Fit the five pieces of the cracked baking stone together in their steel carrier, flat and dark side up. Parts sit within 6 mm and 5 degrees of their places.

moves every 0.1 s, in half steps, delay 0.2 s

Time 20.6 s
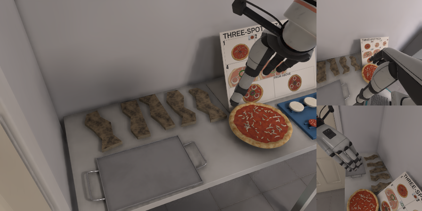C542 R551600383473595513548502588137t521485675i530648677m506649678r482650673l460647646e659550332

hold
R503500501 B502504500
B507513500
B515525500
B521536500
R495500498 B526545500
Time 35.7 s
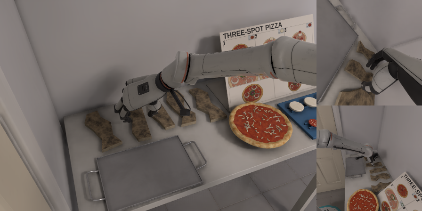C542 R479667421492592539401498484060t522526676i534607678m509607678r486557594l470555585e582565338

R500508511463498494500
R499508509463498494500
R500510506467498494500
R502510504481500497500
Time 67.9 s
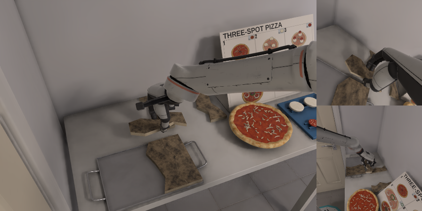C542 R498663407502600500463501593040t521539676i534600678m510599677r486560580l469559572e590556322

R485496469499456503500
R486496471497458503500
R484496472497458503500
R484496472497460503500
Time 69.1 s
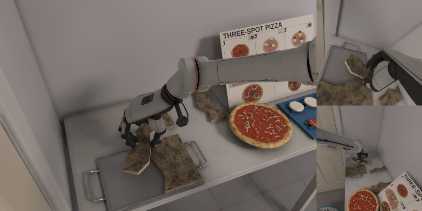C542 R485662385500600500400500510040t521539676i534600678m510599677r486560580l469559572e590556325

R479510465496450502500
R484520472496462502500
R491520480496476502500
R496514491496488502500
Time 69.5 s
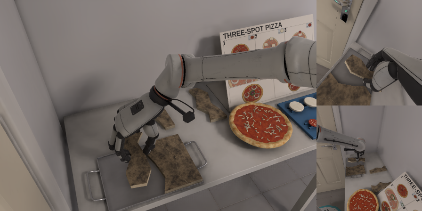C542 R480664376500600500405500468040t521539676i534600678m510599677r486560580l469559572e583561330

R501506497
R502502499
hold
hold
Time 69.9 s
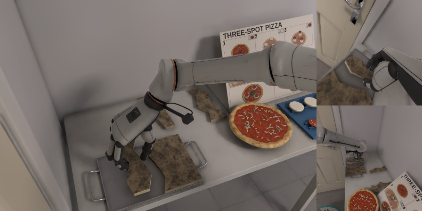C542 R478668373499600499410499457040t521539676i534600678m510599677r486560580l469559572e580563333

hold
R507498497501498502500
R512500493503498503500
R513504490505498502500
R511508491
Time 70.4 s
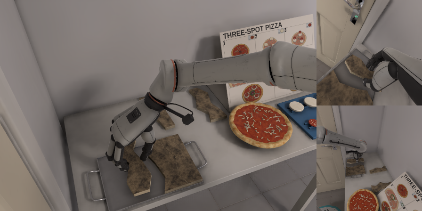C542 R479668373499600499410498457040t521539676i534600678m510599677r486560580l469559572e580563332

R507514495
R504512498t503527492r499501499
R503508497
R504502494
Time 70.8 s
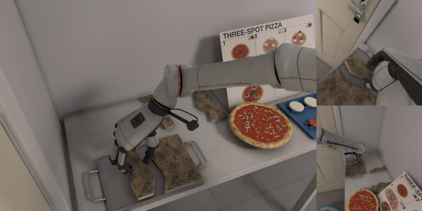C542 R481671372498600501410498456040t521539676i534600678m510599677r486560579l469559572e581562331

R503500497498498501500
R502502499496498500500
R501506502492500497500
R501506502t502521494i499490498m499490497
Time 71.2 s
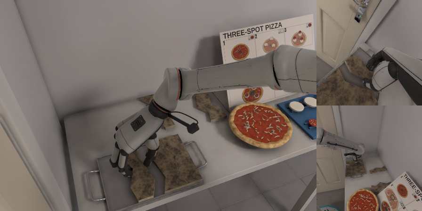C542 R481672371498600501410498456040t522539676i534601678m510599677r485561579l469559572e581562331

R501502502497500499500t501507498i500497499m500497499
R502500499t500499500i500501500m500501500
Rt500499500i500501500m500501500
Rt500499500i500502500m500502500
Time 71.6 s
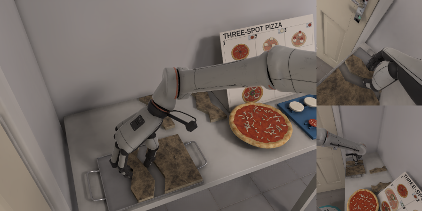C542 R481673371499600497410498456041t522538676i534601678m510600677r485561579l469559572e579564333

Rt500498500i500502500m500502500
Rt500497500i500503500m500503500
Ri500502500m500502500
Rt500497500i500499500m500499500
Ri500497500
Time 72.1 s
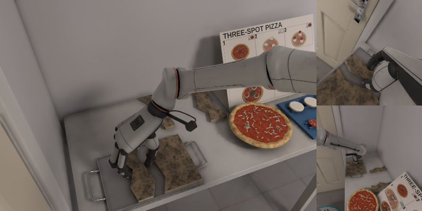C542 R481674371499600497410498456048t522536676i534605678m510604678r485561579l469559572e579564333

Ri500496500m500499500
Ri500498500
Rt500498501r501500500l499500500
hold
hold
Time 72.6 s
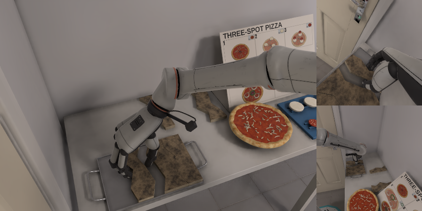C542 R481674371499600497410498456046t522535676i534602678m510602677r486561579l468559572e579564333

R499500498r499500500l501500500
R497498497501500497500
R494492496505500487500
R495486498510498478500
R494484500513494475500t500501500
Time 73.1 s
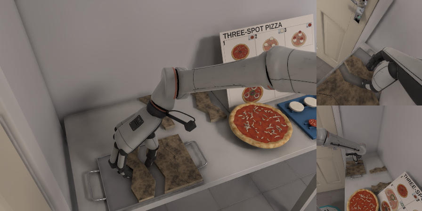C542 R480674371502600498410501456048t522533677i534602678m510602677r486561579l468559572e578564333

R502488506513494479500t500498500r500499502l501498503
R522494510i500501500r500499505l501499504
R539496514501498497500r500499505l502496505
R544498516m499500500l502497504
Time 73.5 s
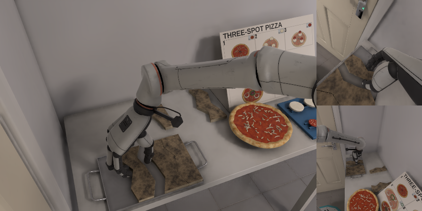C542 R481671372518598506413519454049t522532677i534603678m510603678r486560581l468558574e575565332

R537500510r500499503l501498504
R529502507i500493500r500500503
R520502507i501490500m500495500r500500503l500501502
Ri501488499m500494499r500499503
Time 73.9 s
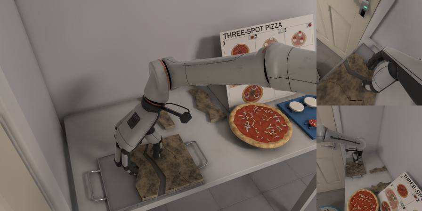C542 R487670374517598506413518454056t522531677i533610678m509607678r486559586l470555579e578563332

Ri500490499m500495499
Ri500494499
R502500499
Ri499496499
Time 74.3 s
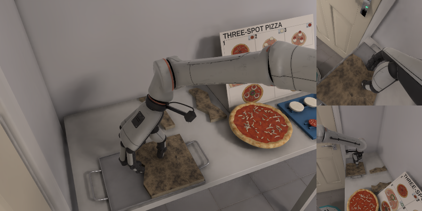C542 R489671375518598506413519453050t522531677i534601678m509602678r486558590l469556581e579563332

R501490497i499497499
R497478497i499497499
R497472499500504500500t499494500i500505500m500506500r500500501l501500502
R502478504500508500500t499489500i500514501m500512501r500500503
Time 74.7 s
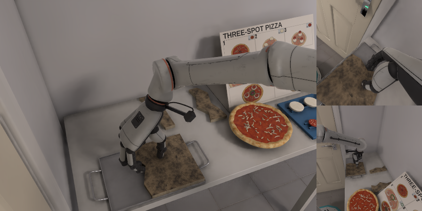C542 R489670375518598506414519453047t522531677i533598677m509601677r486558590l469556581e579563332

R513482516503518501500t500488500i500515501m500513501l501500503
R525480528503532501500i500510500m500508500r500500502
R536482539504544500500
R542490547504554498500t500499500r500499501
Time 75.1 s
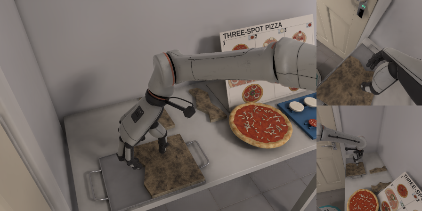C542 R490666377519598505410519460069t521521677i533611678m509612678r486558592l470556583e581562330

R544498549506558498500
R545500550507558497500
R544498549507558497500
R543496551508558494500
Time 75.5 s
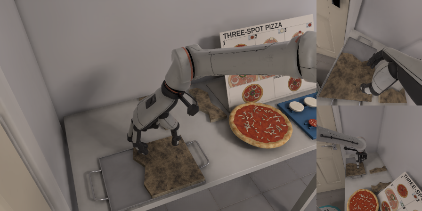C542 R499664387521598499402521502076t521518677i533615678m509615678r486557594l470556584e590557327

R543498551508558494500
R543500549510558493500
R544500549509556492500
R543498551511556489500
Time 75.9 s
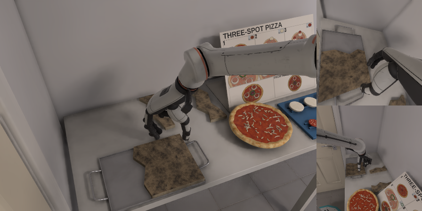C542 R508664397522597494411523541076t521518677i533615678m509615678r486557594l470556584e593555325

R543498551511556489500
R543498549511558489500
R544498549510556487500
R543500551511556485500
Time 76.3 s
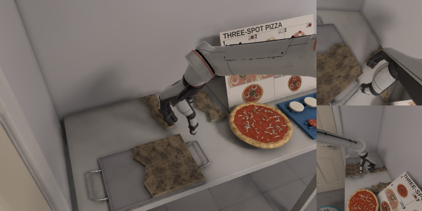C542 R517664408524596489439524576076t521518677i533615678m509615678r486557594l470556584e594555325

R543500551511556485500
R543500551513556484500
R543500551512556482500
R543500551512556482500
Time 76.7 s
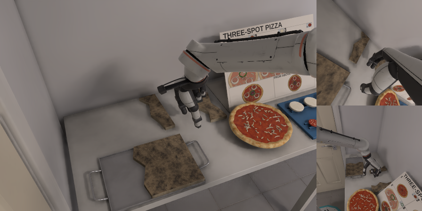C542 R528664420526595483484521596076t521518677i533615678m509615678r486557594l470556584e588559331

R543500551512556482500
R545500550511556480500
R542504547511554480500
R541508546509550481500
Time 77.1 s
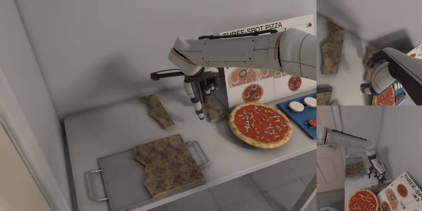C542 R538664431528594479529513595076t521518677i533615678m509615678r486557594l470556584e580567341

R533510536508540483500
R523510523506526489500
R510506509501512493500
R505502502500506496500
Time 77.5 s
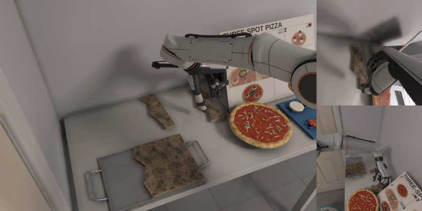C542 R545665439530592475558503581076t521518677i533615678m509615678r486557594l470556584e575575350

hold
R502498499
hold
hold
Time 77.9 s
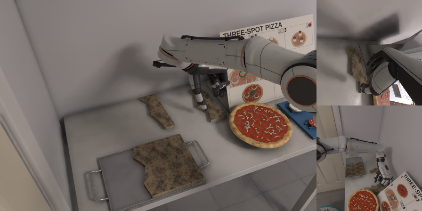C542 R546666441532591474563500577076t521518677i533615678m509615678r486557594l470556584e573578352

R501500497
R496502491
R491504484
R489504483
R489508485
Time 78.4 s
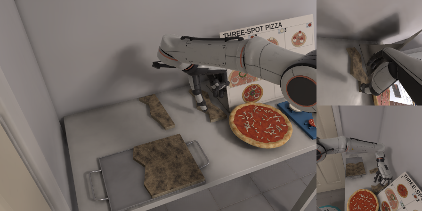C542 R546666440532591474563500577076t521518677i533615678m509615678r486557594l470556584e573578352

R495514489
R500520494
R501520497
R502516499
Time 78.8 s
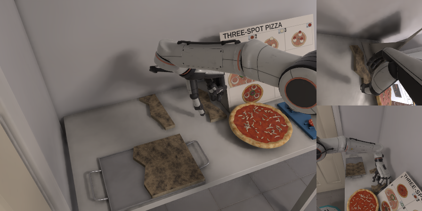C542 R544669437532591474563500577076t521518677i533615678m509615678r486557594l470556584e572578351

R500508500
R497504499
R490502498
R484500498
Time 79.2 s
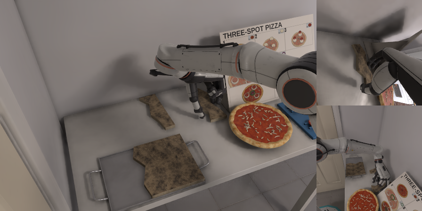C542 R543672437532591474563500577076t521518677i533615678m509615678r486557594l470556584e571580352

R475500498
R469500498i502498501
R471500497i502497501
R480498498
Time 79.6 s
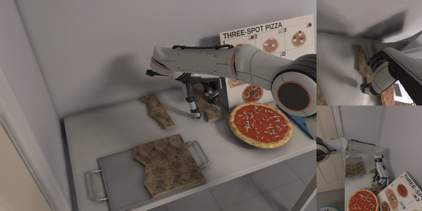C542 R540672437532591474564500577077t521518677i533617678m509615678r486557594l470556584e570582353

R493486499i501496500
R504476498
R506476500501500502500
R504484500503502501500i499501500
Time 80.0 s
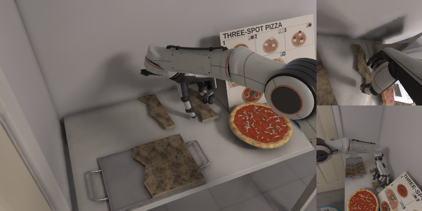C542 R536671437532591474563500577076t521518677i535614679m509615678r486557594l470556584e567584353

R501486502508508503500
R500484504513514505500
R499486509517520508500
R498492512519524509500
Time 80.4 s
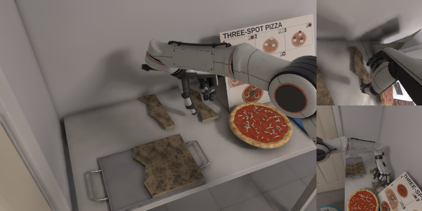C542 R536668438529593476567498575076t521518677i534614679m509615678r486557594l470556584e568582352

R498496512520528511500
R498498512521528513500
R498498512519526514500
R498498510516526513500
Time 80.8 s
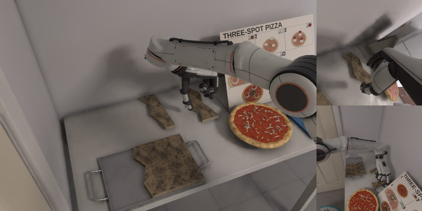C542 R535667442516598487581494558076t521518677i534614679m509615678r486557594l470556584e569582353

R498498510516526513500
R498500510514524513500
R499500507511518511500
R499500503505510507500
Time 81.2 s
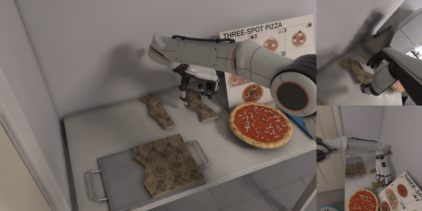C542 R534667445505600497592496540076t521518677i534614679m509615678r486557594l470556584e570582353

R500502500
R502500499503502501500
hold
R501496497500500500500
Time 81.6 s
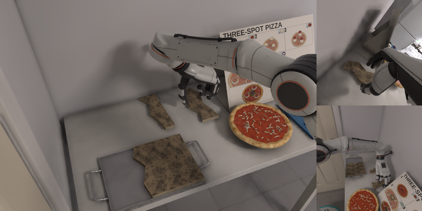C542 R533667446502600500593498536076t521518677i534614679m509615678r486557594l470556584e570582354

hold
hold
R500500500503500501500
R496498502508500503500
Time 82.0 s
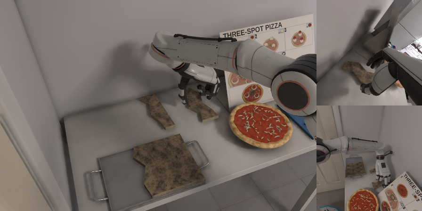C542 R533667446502600500594498535076t521518677i534614679m509615678r486557594l470556584e570582354

R491498504512498503500
R489498505513498505500
R491498504511500506500
R494496502508500503500
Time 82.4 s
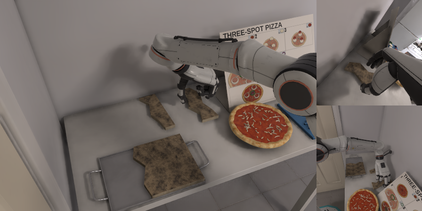C542 R532668447500600506593498536076t521518677i534614679m509615678r486557594l470556584e570581352

R497498499505500502500
hold
hold
R502498499
